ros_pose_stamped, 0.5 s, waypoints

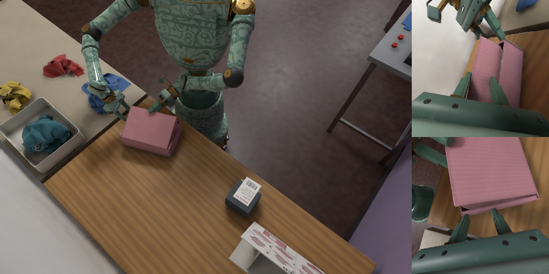R 506 -211 91, 1 48 -88, 100 -1 0, 49. L 474 -80 127, 78 -54 -33, -39 0 -92, 41. Base. Camera 1210 416 1334, -48 -15 -86, -29 96 0
right_pose: {position: {x: 0.5058, y: -0.2107, z: 0.0913}, orientation: {x: -0.689, y: -0.681, z: -0.177, w: 0.174}}
right_gripper: {position: 0.0490}
left_pose: {position: {x: 0.4743, y: -0.0802, z: 0.1273}, orientation: {x: -0.458, y: 0.676, z: -0.538, w: 0.210}}
left_gripper: {position: 0.0413}
base: {forward: 0.0000, left: 0.0000, turn_left: 0.000}

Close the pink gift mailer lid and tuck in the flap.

right_pose: {position: {x: 0.5056, y: -0.2109, z: 0.0822}, orientation: {x: -0.691, y: -0.682, z: -0.171, w: 0.169}}
left_pose: {position: {x: 0.4683, y: -0.0804, z: 0.1201}, orientation: {x: -0.491, y: 0.689, z: -0.506, w: 0.167}}
left_gripper: {position: 0.0478}
base: {forward: -0.0001, left: 0.0000, turn_left: 0.000}
